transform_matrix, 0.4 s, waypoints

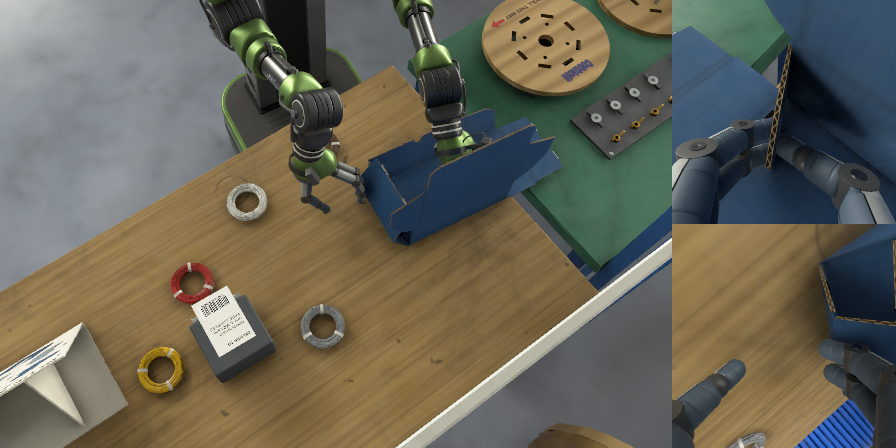R 616 -177 57, 47 31 -83, 26 85 46, 62, tips 0 -41 145, 12 36 146, -12 40 147. L 701 118 25, 55 41 -73, 60 -80 0, 0, tips 0 0 141, 12 -13 145, -12 -14 145. Base. Camera 1121 -449 1217, -36 19 -91, 45 89 0
right matrix: -0.847 0.256 0.466 0.616 0.427 0.849 0.309 -0.177 -0.317 0.461 -0.829 0.057; gripper: 0.062; thumb: 0.000 -0.041 0.145; index: 0.012 0.036 0.146; middle: -0.012 0.040 0.147
left matrix: 0.583 0.602 0.546 0.701 0.436 -0.799 0.415 0.118 0.685 -0.004 -0.728 0.025; gripper: 0.000; thumb: 0.000 0.000 0.141; index: 0.012 -0.013 0.145; middle: -0.012 -0.014 0.145
base: 0.000 0.000 0.000

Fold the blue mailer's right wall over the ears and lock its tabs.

right matrix: -0.533 0.621 0.574 0.582 0.845 0.419 0.332 -0.146 -0.034 0.662 -0.748 0.046; gripper: 0.068; thumb: 0.000 -0.042 0.145; index: 0.012 0.045 0.147; middle: -0.012 0.041 0.147
left matrix: 0.592 0.604 0.534 0.699 0.447 -0.797 0.406 0.119 0.671 -0.002 -0.742 0.007; thumb: 0.000 -0.013 0.133; index: 0.012 0.001 0.139; middle: -0.012 0.005 0.139
